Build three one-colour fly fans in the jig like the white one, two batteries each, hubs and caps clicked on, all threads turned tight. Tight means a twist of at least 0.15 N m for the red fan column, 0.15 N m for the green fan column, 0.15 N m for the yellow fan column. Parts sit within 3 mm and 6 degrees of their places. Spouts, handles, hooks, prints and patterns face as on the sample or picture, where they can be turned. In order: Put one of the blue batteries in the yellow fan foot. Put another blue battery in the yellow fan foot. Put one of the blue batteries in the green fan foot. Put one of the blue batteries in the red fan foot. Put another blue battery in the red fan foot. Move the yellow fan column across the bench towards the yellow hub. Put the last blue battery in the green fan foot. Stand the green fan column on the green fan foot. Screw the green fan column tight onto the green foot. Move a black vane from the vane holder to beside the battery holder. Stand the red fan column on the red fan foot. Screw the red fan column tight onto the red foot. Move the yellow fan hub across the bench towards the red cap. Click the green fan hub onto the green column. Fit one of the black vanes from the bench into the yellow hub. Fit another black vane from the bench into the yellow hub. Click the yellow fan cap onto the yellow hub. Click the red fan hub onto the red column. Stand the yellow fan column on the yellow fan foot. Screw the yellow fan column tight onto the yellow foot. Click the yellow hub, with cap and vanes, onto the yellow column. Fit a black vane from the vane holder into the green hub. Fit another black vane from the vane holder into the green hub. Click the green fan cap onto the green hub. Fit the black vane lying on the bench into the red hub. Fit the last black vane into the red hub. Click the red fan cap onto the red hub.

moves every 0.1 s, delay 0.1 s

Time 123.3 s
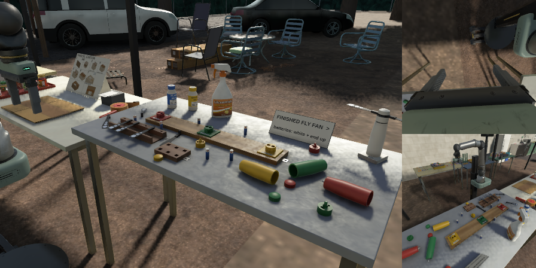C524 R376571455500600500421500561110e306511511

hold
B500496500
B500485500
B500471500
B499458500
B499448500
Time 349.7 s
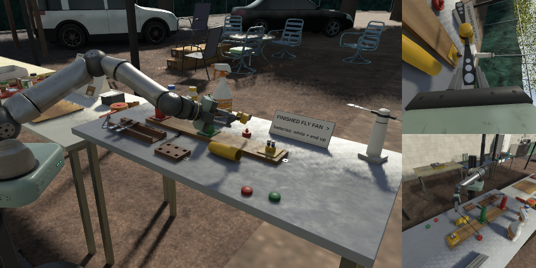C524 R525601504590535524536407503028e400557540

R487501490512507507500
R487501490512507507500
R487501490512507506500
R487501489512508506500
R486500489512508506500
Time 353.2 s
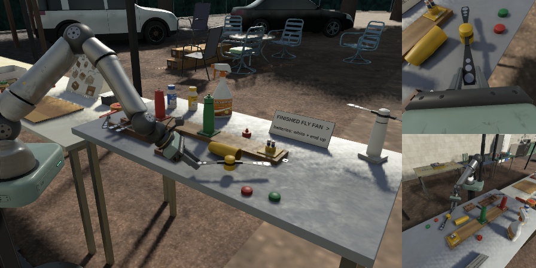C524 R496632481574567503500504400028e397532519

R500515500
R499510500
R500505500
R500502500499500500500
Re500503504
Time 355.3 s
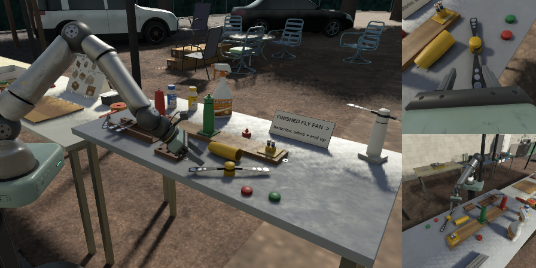C524 R500628487574567507506503400060e396531517

R531487545500486499500e508508499
R531487544500487499500
R531487545500487498500
R531487545501486497500
R531488544501487497500e515520504
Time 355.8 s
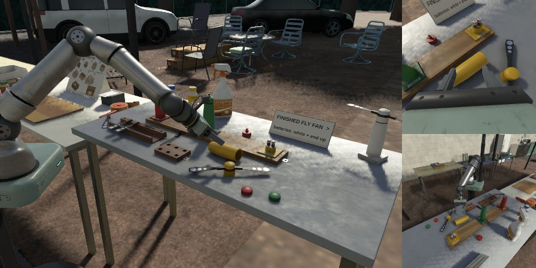C524 R517620512571566525531503405060e400535516

R531489545501488496500e516523506
R531494546501489496500e518527506
R531498545501490496500e520532505
R531505545500492497500
R530510544500494497500
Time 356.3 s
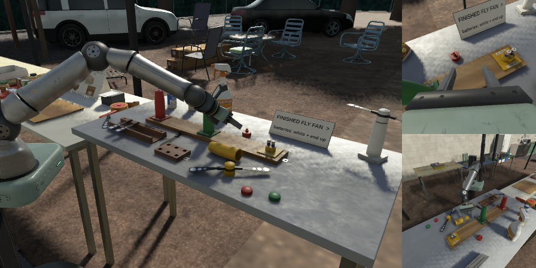C524 R534616536568561541551501414060e410549519

R528516543501496498500
R526520539
R521520531501500499500
R515516523
R508509512
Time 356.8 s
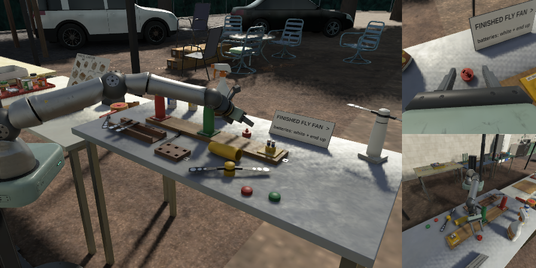C524 R548625558566560545556500417060e421575520

hold
hold
hold
R500513501500499499500
R500524501500498499500
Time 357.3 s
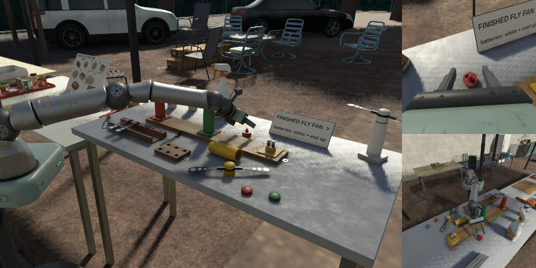C524 R550627561567559545556500417060e423582518

R501528500
R500522499
R500513500
hold
hold
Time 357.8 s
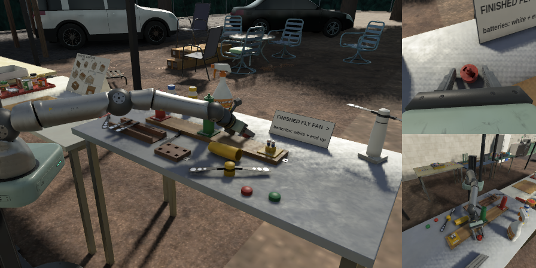C524 R550638561566559547558500418060e424588517

hold
R500500500500500500471
hold
hold
hold
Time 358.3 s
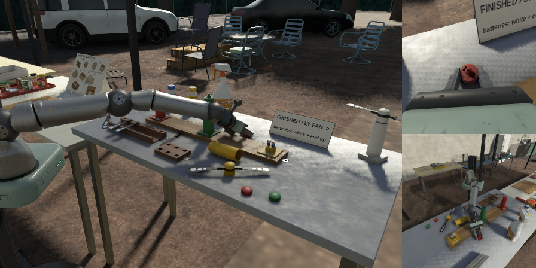C524 R550638561566559547558500418038e424588517

R499497500
R499483500500500500492
R498468498
R495457492e491467508
R491452489
